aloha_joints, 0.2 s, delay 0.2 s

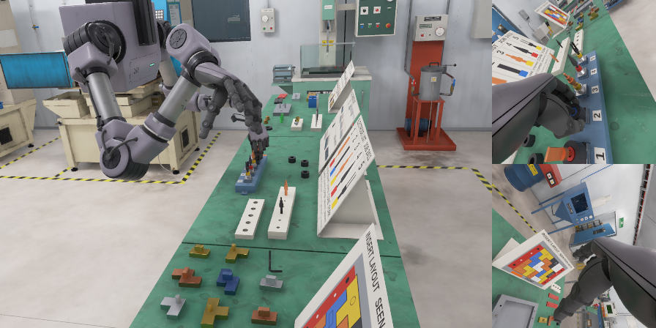R joints 25 32 122 -7 -104 -1, 483 -506 443, 2 -57 -82, 95 -23 19, 96, tips 15 -12 123, 26 105 124, 5 106 125, -16 106 122, -40 102 103. L joints -10 33 107 63 -73 -58, 371 333 65, 0 1 -100, -44 90 1, 28, tips 16 -26 124, 22 -70 126, 5 -70 126, -11 -40 63, -27 -37 57. Torso joints 613. Base. Camera 670 -1210 666, -20 90 -38, 98 19 -6
[-0.182, 0.581, 1.866, 1.102, -1.271, -1.017, 0.29, 0.016, -0.026, 0.124, 0.022, -0.070, 0.126, 0.005, -0.070, 0.126, -0.011, -0.040, 0.063, -0.027, -0.037, 0.057, 0.439, 0.559, 2.129, -0.116, -1.811, -0.026, 1.00, 0.015, -0.012, 0.123, 0.026, 0.105, 0.124, 0.005, 0.106, 0.125, -0.016, 0.106, 0.122, -0.040, 0.102, 0.103, 0.613, 0.000, 0.000, 0.000]

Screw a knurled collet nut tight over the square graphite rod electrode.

[-0.358, 0.388, 2.015, 0.449, -0.991, -0.144, 0.35, 0.016, -0.023, 0.124, 0.023, -0.073, 0.125, 0.005, -0.073, 0.125, -0.011, -0.040, 0.063, -0.027, -0.038, 0.057, 0.439, 0.560, 2.128, -0.116, -1.811, -0.026, 1.00, 0.015, -0.012, 0.123, 0.026, 0.105, 0.124, 0.005, 0.106, 0.125, -0.016, 0.106, 0.122, -0.040, 0.102, 0.103, 0.613, 0.000, 0.000, 0.000]
